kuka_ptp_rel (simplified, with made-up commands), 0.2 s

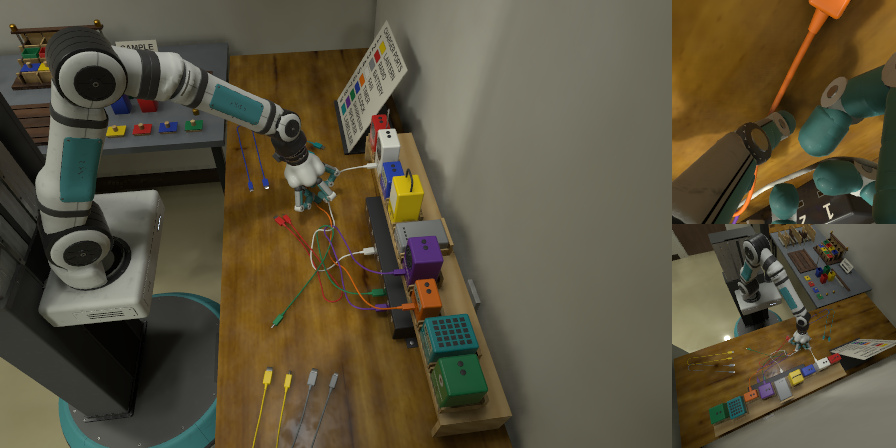R joints -25 19 114 -20 35 55, 567 185 21, 30 -8 -95, 92 -23 31, 20, tips 0 -1 147, 26 -8 108, 16 21 108, -15 22 109, -26 -8 108. Torso joints 470. Base. Camera 507 -609 906, 9 62 -78, 99 -13 1

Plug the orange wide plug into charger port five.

PTP_REL {A1 0.48, A2 0.25, A3 -0.99, A4 0.51, A5 0.57, A6 -1.02}
GRIP(19.9)
SET_middle({middle_x 1.1, middle_y -0.2, middle_z 0.1})
